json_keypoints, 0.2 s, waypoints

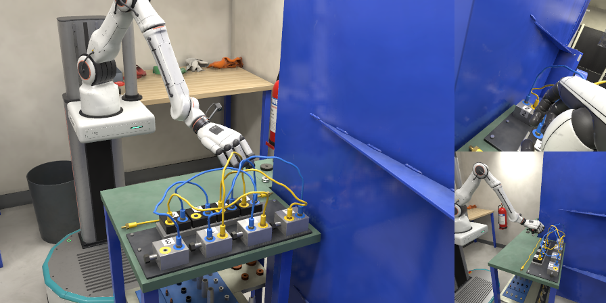R 653 340 117, 30 36 -88, 91 16 37, 12, tips 24 43 154, 24 91 157, 9 62 106, -14 57 94, -30 55 85. Base. Camera 1834 -303 787, -82 40 -41, 43 90 2
{"arm": {"points": [617.5, 296.6, 223.3, 638.5, 337.6, 111.4, 668.1, 342.8, 123.5], "thumb": [24.4, 42.8, 154.4], "index": [24.5, 91.1, 156.7], "middle": [8.7, 61.9, 105.6], "ring": [-13.9, 56.8, 93.6], "little": [-30.4, 55.3, 84.5]}, "base": [0.0, 0.0, 0.000]}

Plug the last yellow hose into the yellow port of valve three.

{"arm": {"points": [625.0, 318.3, 192.1, 642.3, 367.1, 82.7, 673.0, 368.7, 93.0], "thumb": [24.5, 42.8, 154.4], "index": [24.2, 90.9, 156.3], "middle": [8.6, 62.3, 106.2], "ring": [-13.9, 56.7, 93.7], "little": [-30.1, 55.3, 84.8]}, "base": [-0.2, 0.1, 0.000]}
